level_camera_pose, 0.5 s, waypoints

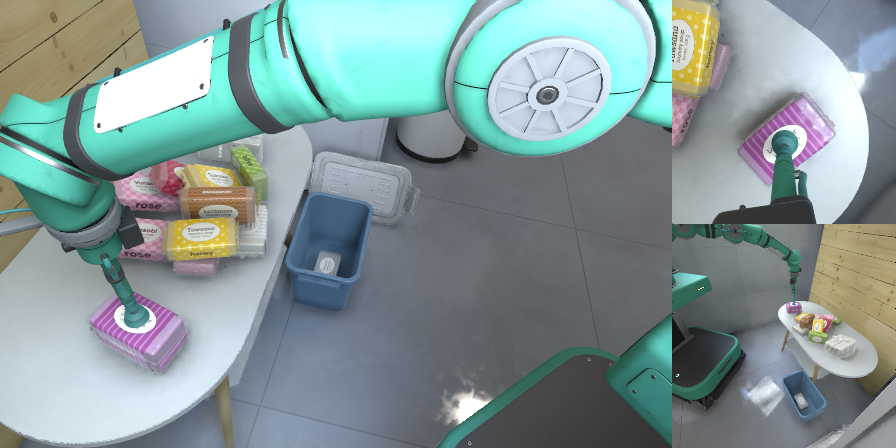R -210 585 355, 2 100 10, 55 7 -83, 0. Camera 1051, 8 72 69, 99 -11 0
R448646339502600510555507417000

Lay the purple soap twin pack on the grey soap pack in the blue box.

R447632339502600510555507417000
